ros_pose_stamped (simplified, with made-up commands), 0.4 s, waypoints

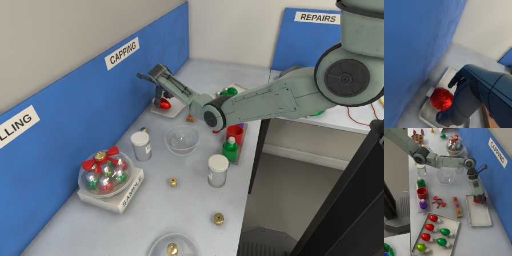R 685 -484 58, 24 -4 -97, -16 -99 0, 48, tips 19 10 149, 19 103 150, 8 52 90, -14 49 79. Base. Camera 275 452 713, 20 -74 -64, -97 -25 -1
pose: {position: {x: 0.6848, y: -0.4844, z: 0.0577}, orientation: {x: 0.989, y: -0.081, z: 0.124, w: 0.010}}
gripper: {position: 0.0480}
thumb: {thumb_x: 0.0192, thumb_y: 0.0102, thumb_z: 0.1488}
index: {index_x: 0.0193, index_y: 0.1026, index_z: 0.1504}
middle: {middle_x: 0.0084, middle_y: 0.0521, middle_z: 0.0899}
ring: {ring_x: -0.0135, ring_y: 0.0488, ring_z: 0.0793}
base: {forward: 0.0000, left: 0.0000, turn_left: 0.000}

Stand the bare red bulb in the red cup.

pose: {position: {x: 0.6909, y: -0.4854, z: 0.0486}, orientation: {x: 0.989, y: -0.081, z: 0.125, w: 0.011}}
gripper: {position: 0.0481}
thumb: {thumb_x: 0.0191, thumb_y: 0.0100, thumb_z: 0.1488}
index: {index_x: 0.0193, index_y: 0.1027, index_z: 0.1504}
middle: {middle_x: 0.0083, middle_y: 0.0521, middle_z: 0.0900}
ring: {ring_x: -0.0136, ring_y: 0.0491, ring_z: 0.0790}
base: {forward: -0.0001, left: 0.0000, turn_left: 0.000}
